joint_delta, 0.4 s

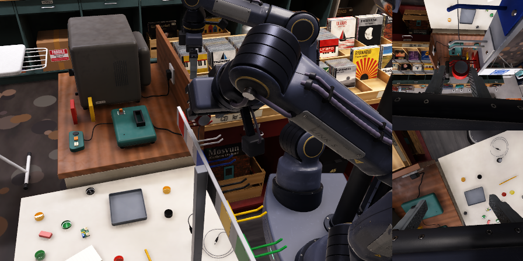R joints -15 8 -26 66 -17 102 -15, 401 -382 541, 0 0 -100, 0 100 0, 110. L joints -19 5 2 57 13 97 -54, 397 124 705, 23 -63 -74, 96 26 9, 41. Torso joints 569. Base. Camera 445 637 1052, -5 -80 -60, -100 4 3

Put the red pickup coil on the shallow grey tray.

L505496497512503494492500 B500500500
